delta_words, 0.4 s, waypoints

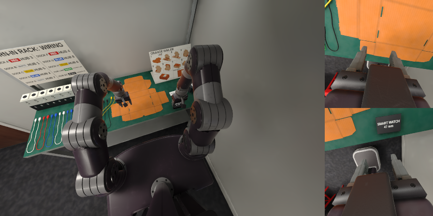R 114 683 433, -2 100 8, 95 -1 31, 62. L -285 721 456, -3 100 8, 95 0 31, 61. Base. Camera 1657, 0 86 50, 100 0 0

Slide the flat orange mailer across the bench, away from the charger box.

R left 64 down 32 away 103 tipaway 7 tipleft 3 close 30 L left 69 down 19 away 41 tipaway 8 tipleft 3 close 37 B500500500
